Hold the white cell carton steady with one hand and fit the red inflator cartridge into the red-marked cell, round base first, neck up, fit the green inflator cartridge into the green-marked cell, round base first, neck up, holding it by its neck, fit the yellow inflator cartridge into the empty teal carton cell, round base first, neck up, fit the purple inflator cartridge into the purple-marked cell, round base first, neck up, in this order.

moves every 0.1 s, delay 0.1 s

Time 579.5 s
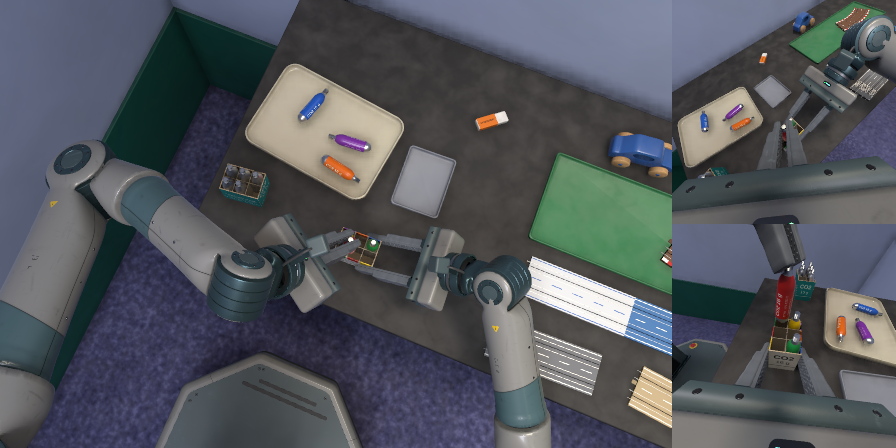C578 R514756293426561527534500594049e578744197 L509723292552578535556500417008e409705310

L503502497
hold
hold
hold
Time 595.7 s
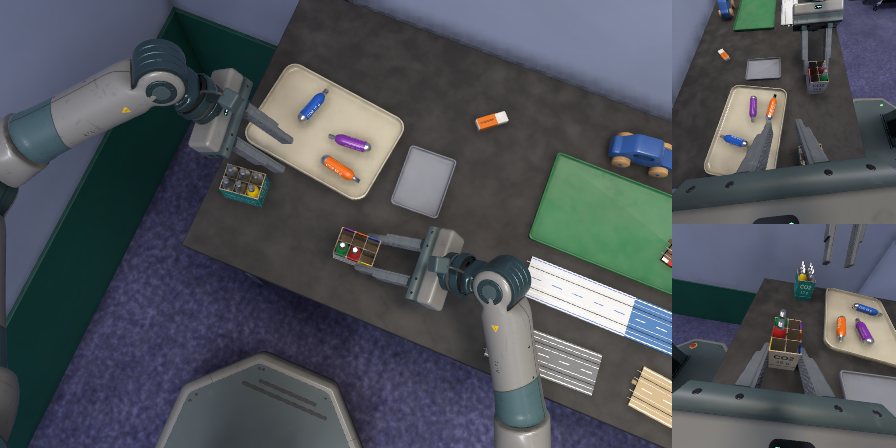C578 R514756293426561527534500594049e578744197 L482734335559579484475499403042e372702307

L542531538498503489500
L534535530499503490500
L524533521499502492500
L515523513500501494500
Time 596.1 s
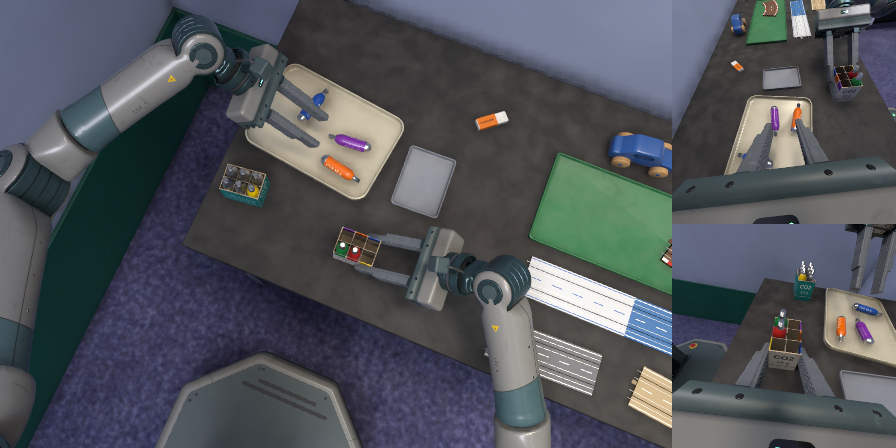C578 R514756293426561527534500594049e578744197 L496745348568570478470499405042e387708308

R500499499 L507513506
hold
hold
hold
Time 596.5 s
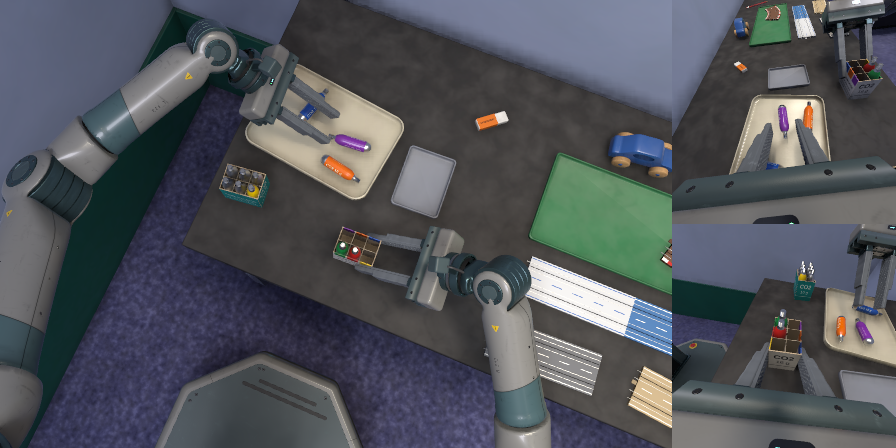C578 R514756293426561527534500594049e578744197 L498749350570568478470500405042e389710307

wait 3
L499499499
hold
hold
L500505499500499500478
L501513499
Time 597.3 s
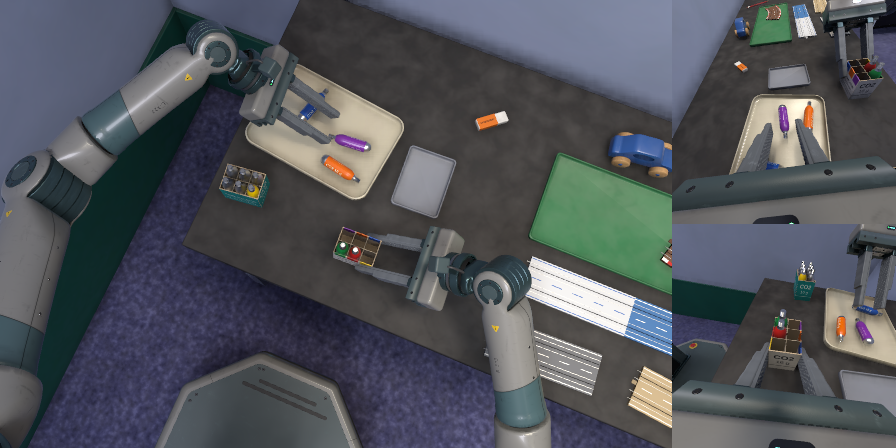C578 R514756293426561527534500594049e578744197 L498749350570568478470500405028e389710307

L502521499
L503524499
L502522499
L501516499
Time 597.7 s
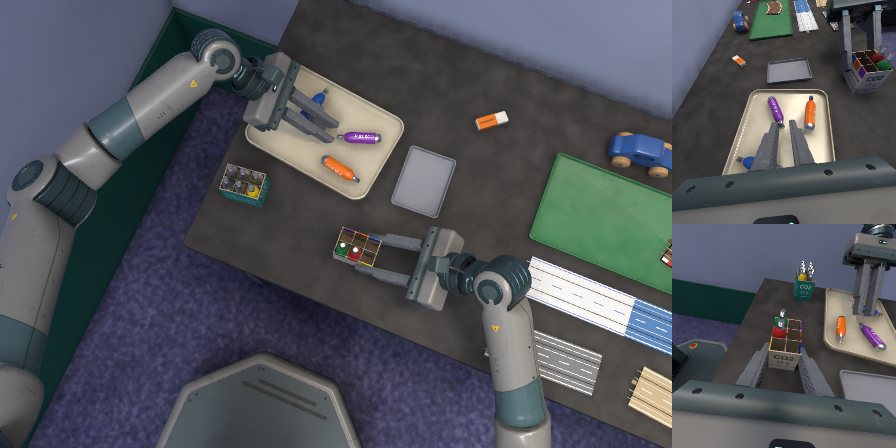C578 R514756293426561527534500594049e578744197 L499757350570568478470500404020e390713306

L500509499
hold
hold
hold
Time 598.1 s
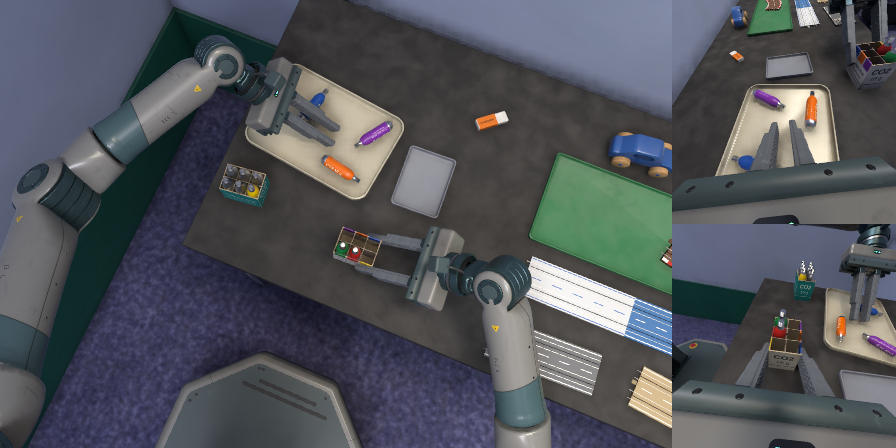C578 R514756293426561527534500594049e578744197 L499759350570568478471500404020e391715305

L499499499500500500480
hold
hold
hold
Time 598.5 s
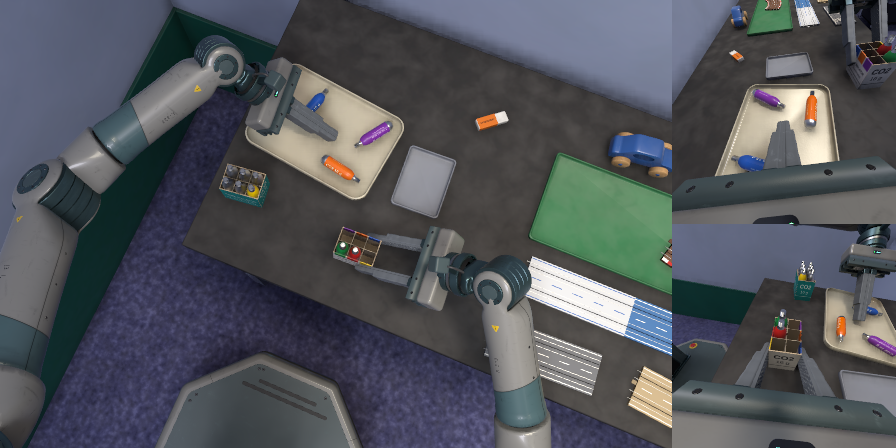C578 R514756293426561527534500594049e578744197 L499759350570568478471500404000e391715305

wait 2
L501496499500497500500
L502492500500493500540
L503487500500487500540
L503483500500483499540
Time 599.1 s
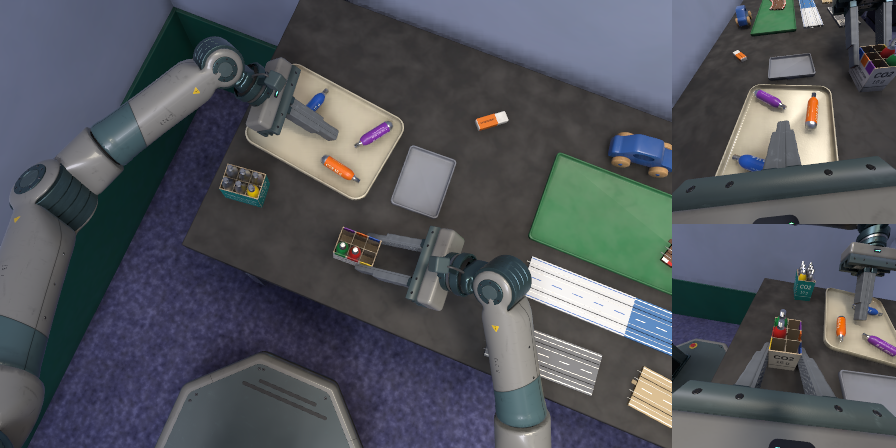C578 R514756293426561527534500594049e578744197 L499757350571569483477500403027e388715305

L504480500500480499515
L504479501500478499500
L506481499500478500500
L508485497500478500500
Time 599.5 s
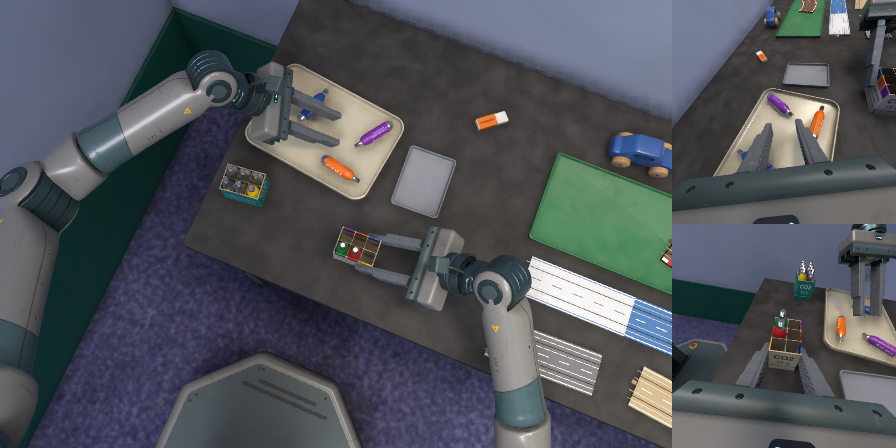C578 R514756293426561527534500594049e578744197 L501751351573569503505500400042e381714304

L511490495500478499500
L514494493500478499500
L516497491500477499500
L516498491500477499500
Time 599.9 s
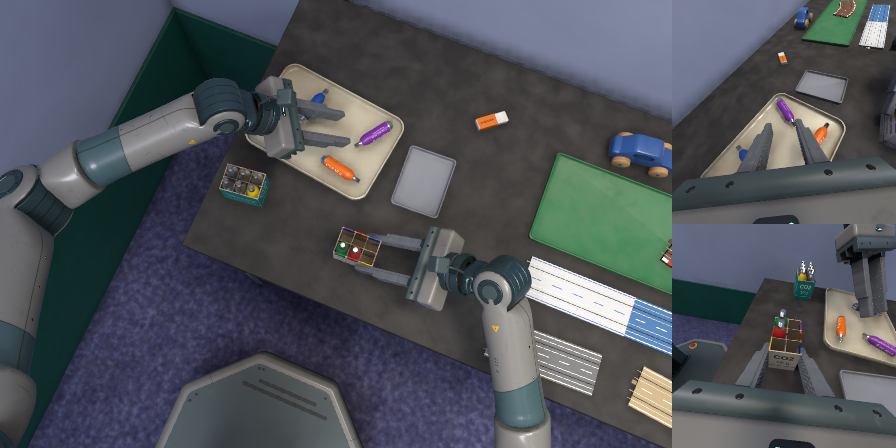C578 R514756293426561527534500594049e578744197 L505749349570568520527500404042e381717302

L515498491500478500500
L514498492500479499500
L511498493500483500500
L508498495501487500500
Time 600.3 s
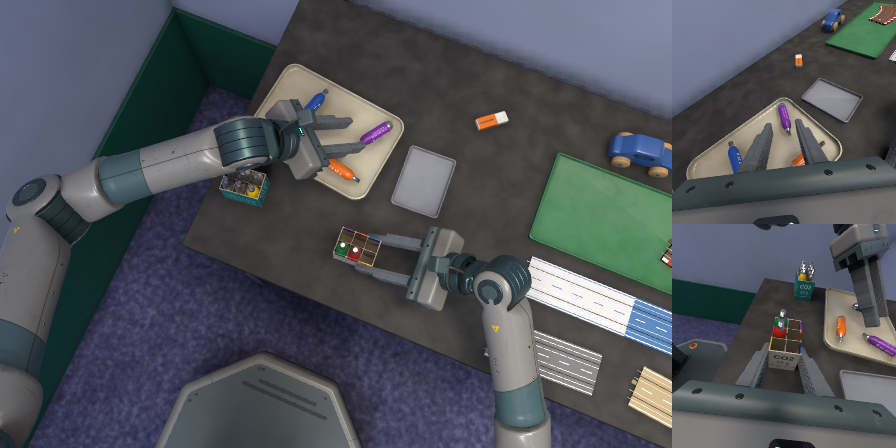C578 R514756293426561527534500594049e578744197 L510749347563568537551499414042e387722300

L505498497501492500500
hold
L500499499
hold
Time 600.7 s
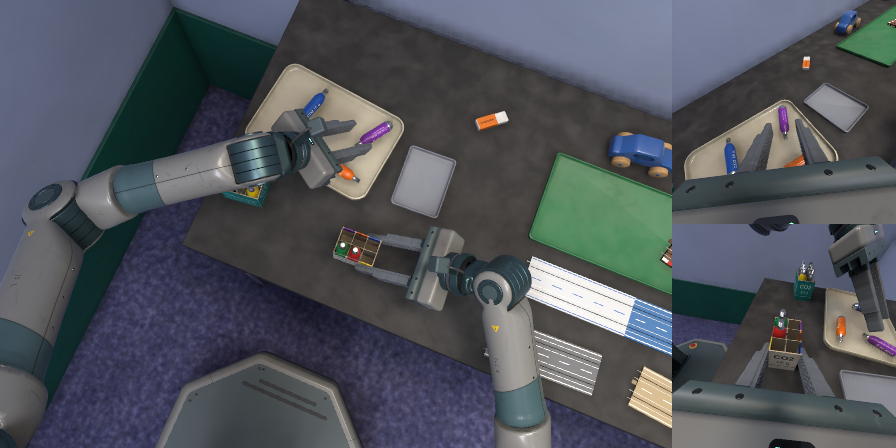C578 R514756293426561527534500594049e578744197 L511749346561568541555500417042e390724299

hold
L500505500500500500478
L500513500
L501521501
L500524501e500508495
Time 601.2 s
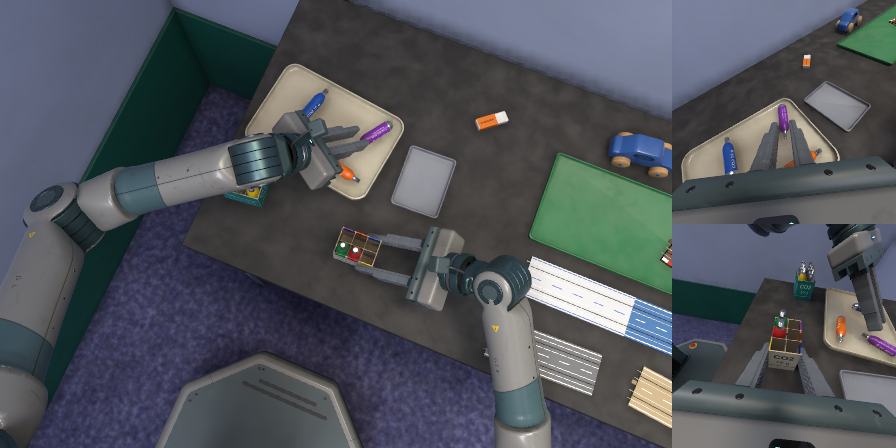C578 R514756293426561527534500594049e578744197 L512753347561568541556500417020e390726298

L500521500e500506496
L499516500
L499509500
hold
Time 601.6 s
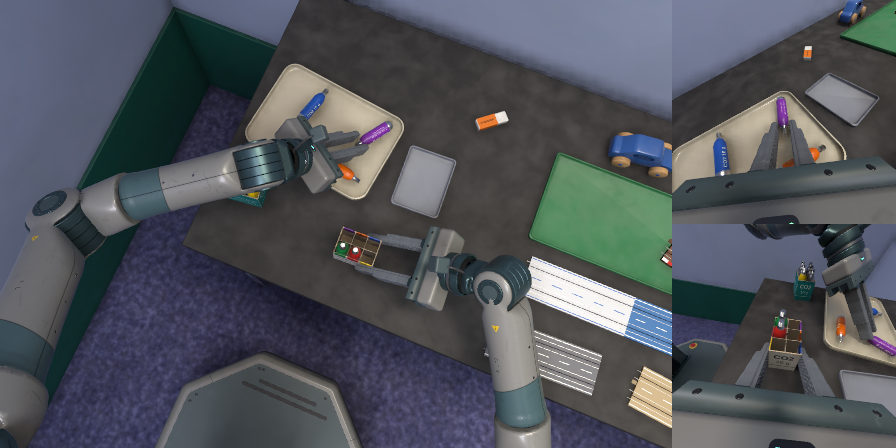C578 R514756293426561527534500594049e578744197 L512759347561568541556500417020e390728297

L500500499
hold
L500499499500500500480
hold
hold
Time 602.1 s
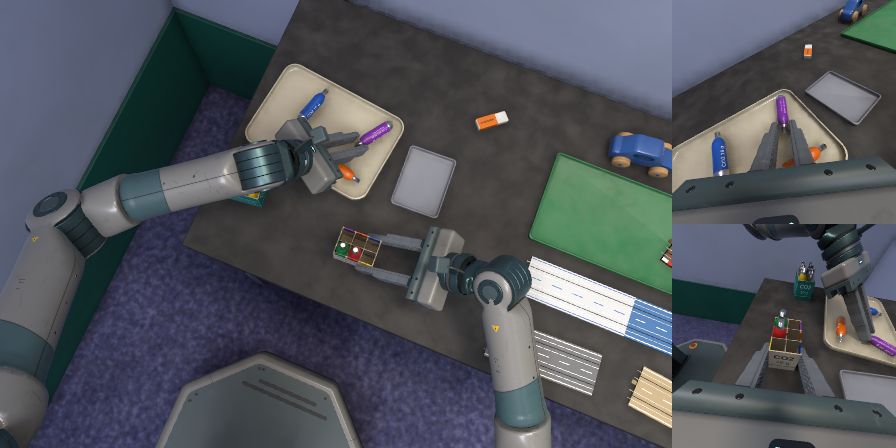C578 R514756293426561527534500594049e578744197 L512759347561568541556500417008e390728297

hold
hold
hold
L502490500502500497509
L504481502503500495500
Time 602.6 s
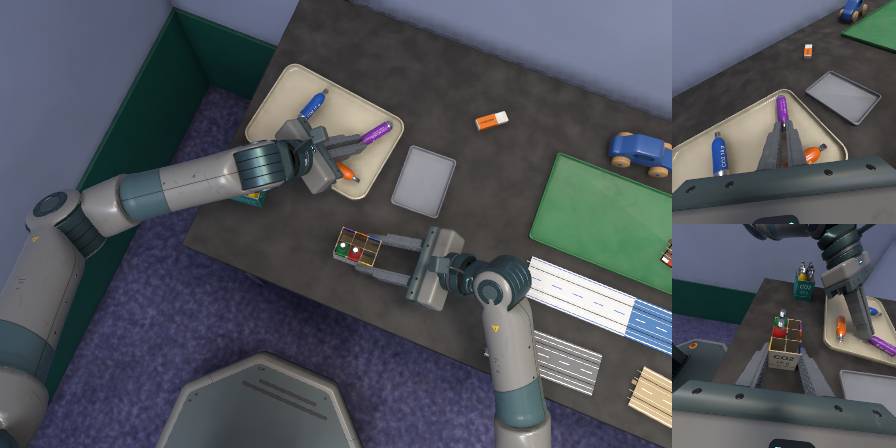C578 R514756293426561527534500594049e578744197 L512758347562567541556500417009e390728297

L508472505505500492500
L512468508506500490509
L518468511508500488500
L522469513508500488500
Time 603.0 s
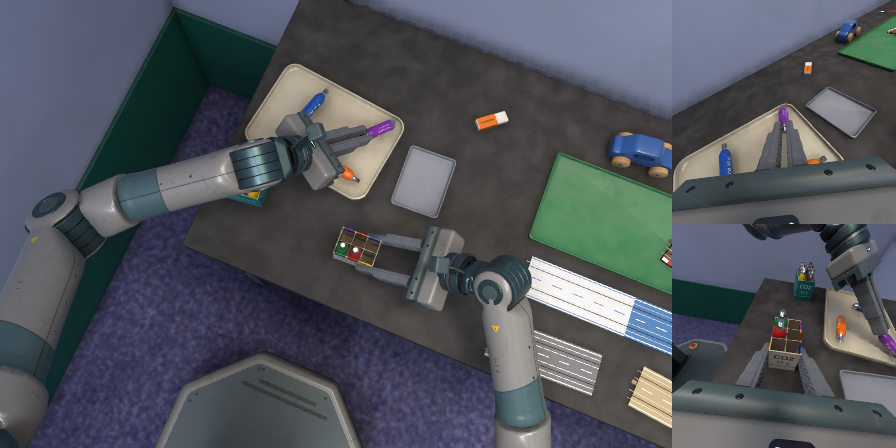C578 R514756293426561527534500594049e578744197 L517748350569556546555500417009e390728297

L523471514507500489500
L522472514505500491500
L517474511504500494500
L511476507
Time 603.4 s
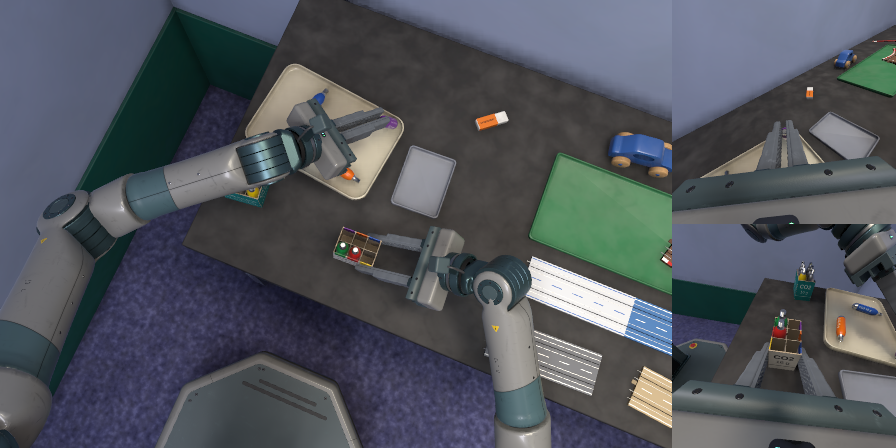C578 R514756293426561527534500594049e578744197 L523740355573548548555499417009e395729297

L505483503
hold
hold
L500498499
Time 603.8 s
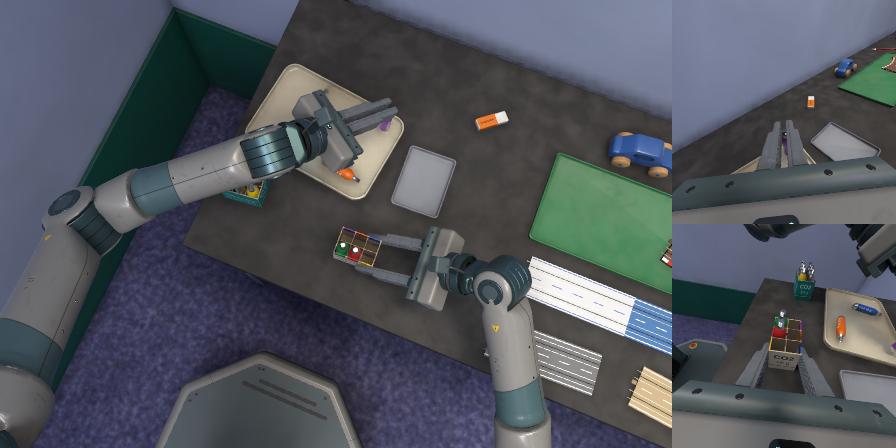C578 R514756293426561527534500594049e578744197 L525736356574546549555500417009e397727298

hold
hold
L498490496500497500490
L496480491500495500500e505497502
L494465485500491501500
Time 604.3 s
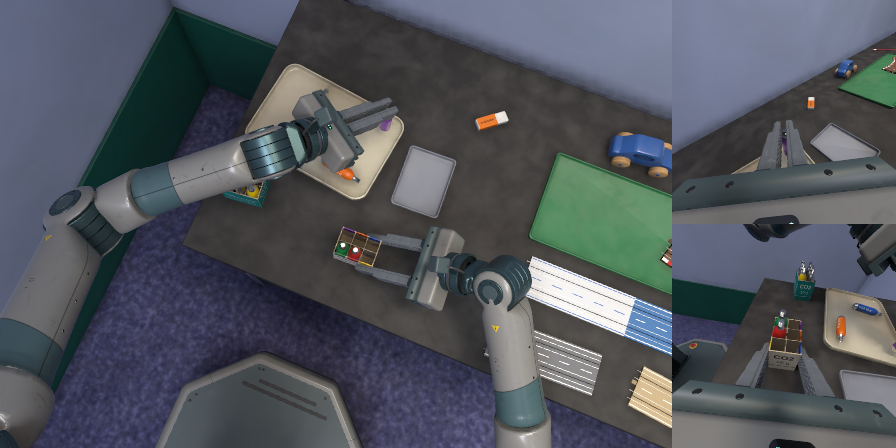C578 R514756293426561527534500594049e578744197 L524734355573546551557500418008e397727298

L491455480500488501500
L489449473500486501500
L487450467500484500500e524490506
L487461462500485500500e512466521
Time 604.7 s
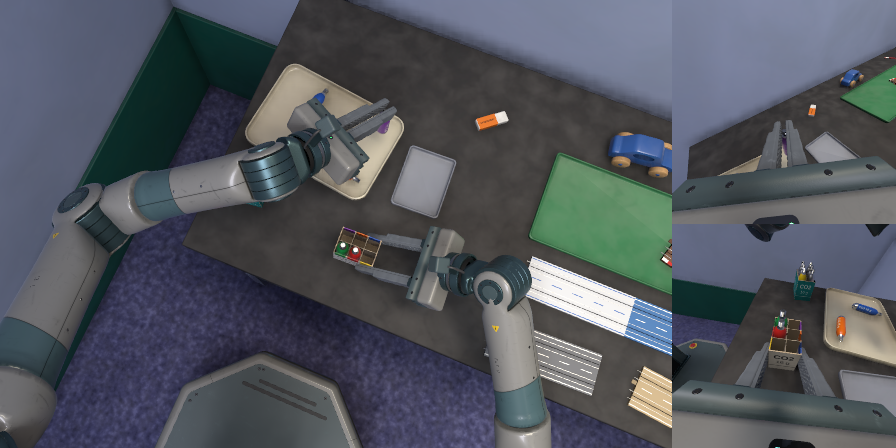C578 R514756293426561527534500594049e578744197 L521717345563547562570500429008e403725299

L486474459500486500500e500439535
L484485457499487500500e498421540
L480493452499486501500e508419535
L477498447498485501500e524432524
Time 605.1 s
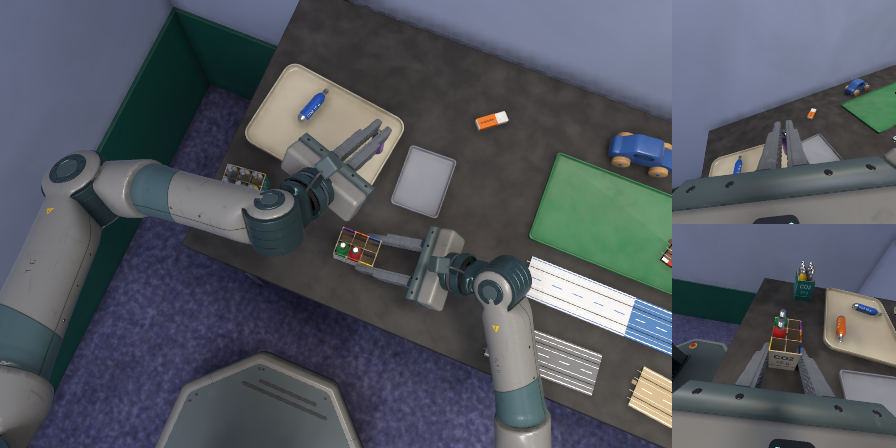C578 R514756293426561527534500594049e578744197 L517712332554547570579500439008e404704310

L476500443499485501500e538452512
L478500443499485501500e547466504
L482500451499487501500e547472500
L485500460499489501500e543465500
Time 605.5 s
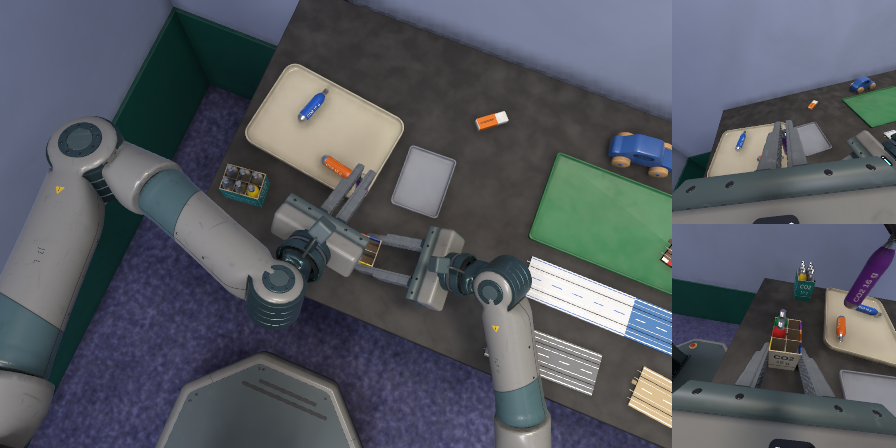C578 R514756293426561527534500594049e578744197 L511712313542548577588499453008e417690314

L488500466500491501500e543441501
L489506471500492501500e542430499
Re497502501 L490514476500493501500e540436494
L491522484e532455492
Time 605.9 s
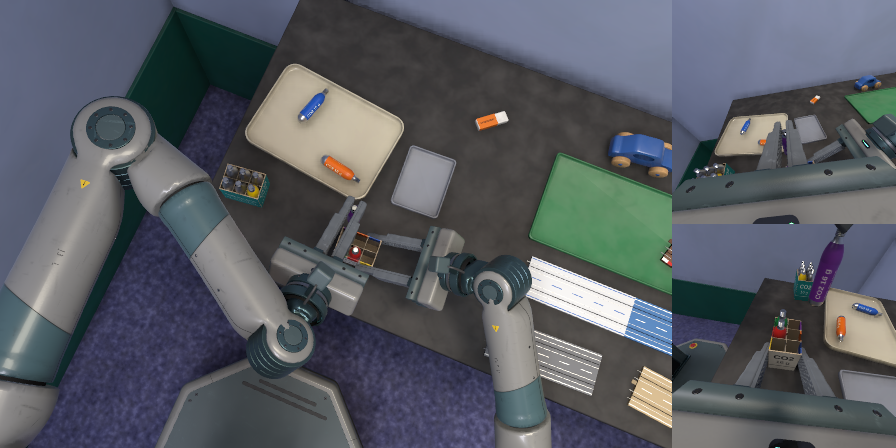C578 R514756293426561527534500594049e577744197 L508715302534548581592500461008e432671313

L493525492499497501500e521473493
L496520497e511486496
L497512499e506493497
Le501498500
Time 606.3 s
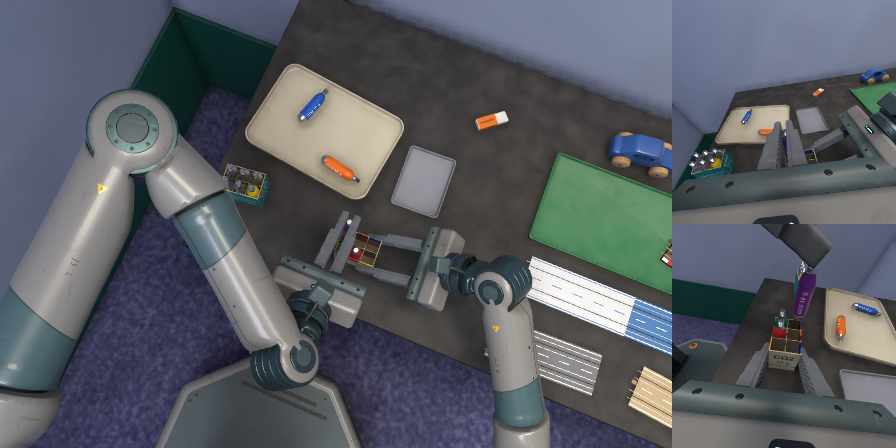C578 R514756293426561527534500594049e577745197 L507721301532548581593500463008e438664311

hold
hold
hold
L499507500e503494499
